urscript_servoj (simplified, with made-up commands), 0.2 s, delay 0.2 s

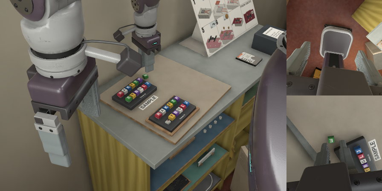R joints 34 64 36 43 0 38 96, 463 -461 65, -1 0 -100, -76 64 1, 23. L joints -17 19 12 111 0 38 17, 405 86 329, 0 0 -100, 0 -100 0, 94. Torso joints 733. Camera 203 377 686, 24 -72 -65, -96 -30 -2
right: servoj([0.5926, 1.1133, 0.6235, 0.7494, -0.0041, 0.6632, 1.6823])
right: rq_move(193)
left: servoj([-0.2887, 0.3271, 0.2087, 1.9341, -0.0001, 0.6719, 0.2885])
left: rq_move(0)
set_torso([0.733])

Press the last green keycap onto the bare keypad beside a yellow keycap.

right: servoj([0.5922, 1.1609, 0.5885, 0.7099, -0.0040, 0.6847, 1.7014])
left: servoj([-0.2887, 0.3279, 0.2087, 1.9334, -0.0005, 0.6727, 0.2889])
